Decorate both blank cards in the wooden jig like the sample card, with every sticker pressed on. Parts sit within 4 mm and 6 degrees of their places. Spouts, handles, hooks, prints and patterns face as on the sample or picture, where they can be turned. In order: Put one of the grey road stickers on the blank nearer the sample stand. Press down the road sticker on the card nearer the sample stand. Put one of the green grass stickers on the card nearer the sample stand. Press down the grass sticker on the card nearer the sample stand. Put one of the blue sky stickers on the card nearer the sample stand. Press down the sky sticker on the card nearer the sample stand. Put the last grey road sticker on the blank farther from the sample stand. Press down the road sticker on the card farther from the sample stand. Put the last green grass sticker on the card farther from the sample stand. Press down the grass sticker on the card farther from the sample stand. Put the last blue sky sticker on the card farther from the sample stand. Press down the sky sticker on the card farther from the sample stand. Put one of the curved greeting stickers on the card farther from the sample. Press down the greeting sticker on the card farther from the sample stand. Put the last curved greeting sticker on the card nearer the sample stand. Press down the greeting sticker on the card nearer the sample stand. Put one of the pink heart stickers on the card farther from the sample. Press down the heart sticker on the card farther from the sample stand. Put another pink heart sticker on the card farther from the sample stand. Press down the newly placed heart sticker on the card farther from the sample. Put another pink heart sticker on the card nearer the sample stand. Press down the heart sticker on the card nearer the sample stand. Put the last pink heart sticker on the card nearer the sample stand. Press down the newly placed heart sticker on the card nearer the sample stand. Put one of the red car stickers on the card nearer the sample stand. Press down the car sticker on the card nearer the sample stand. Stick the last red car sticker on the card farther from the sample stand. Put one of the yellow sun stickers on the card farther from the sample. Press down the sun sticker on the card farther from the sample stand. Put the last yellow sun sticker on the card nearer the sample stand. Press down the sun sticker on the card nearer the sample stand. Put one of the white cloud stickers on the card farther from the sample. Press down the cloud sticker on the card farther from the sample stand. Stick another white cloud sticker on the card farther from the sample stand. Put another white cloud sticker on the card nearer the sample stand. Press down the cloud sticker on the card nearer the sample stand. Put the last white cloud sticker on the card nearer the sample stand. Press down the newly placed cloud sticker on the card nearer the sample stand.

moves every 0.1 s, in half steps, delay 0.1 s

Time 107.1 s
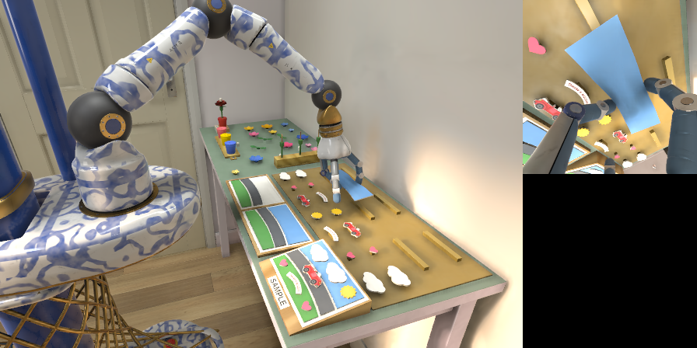C526 R548605445518598489571479433098t500501641i551529647m403556627e471496450

R394500533
R392498533
R392498533500502502500e422472521
R392500533e422476519
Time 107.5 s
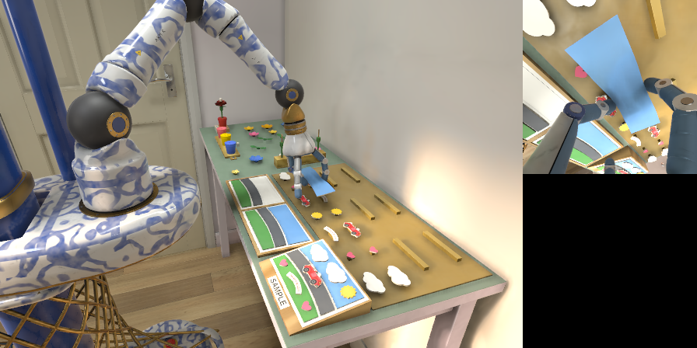C526 R525605452518598489571480432098t500501641i551529647m403556627e456488454

R394502533
R396506533
R403512530
R428524522500502502500
